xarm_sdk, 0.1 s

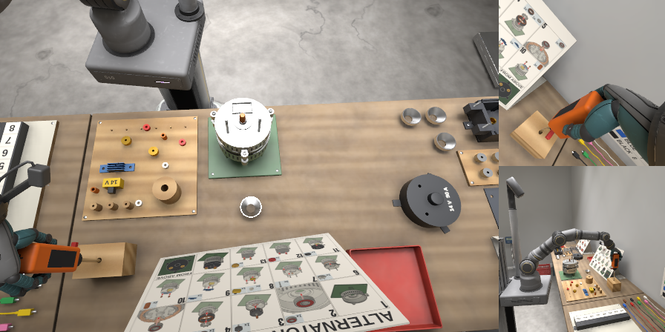R 669 82 228, 1 -1 -100, 98 19 0, 35, tips 18 14 105, 17 62 105, 3 62 105. Base. Camera 642 403 674, -35 -2 -94, -10 100 1
arm.set_servo_cartesian([669.4, 82.4, 228.3, 179.8, 0.7, 100.7])
arm.set_gripper_position(373)
arm.move_thumb(18.1, 13.8, 104.6)
arm.move_index(17.3, 62.0, 105.3)
arm.move_middle(3.2, 61.7, 105.1)
base.move(0.0, 0.0, 0.0)

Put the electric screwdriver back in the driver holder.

arm.set_servo_cartesian([668.6, 82.1, 213.7, 179.8, 0.6, 100.7])
arm.set_gripper_position(216)
arm.move_thumb(19.0, 47.8, 92.6)
arm.move_index(16.6, 39.8, 98.3)
arm.move_middle(3.2, 49.6, 100.6)
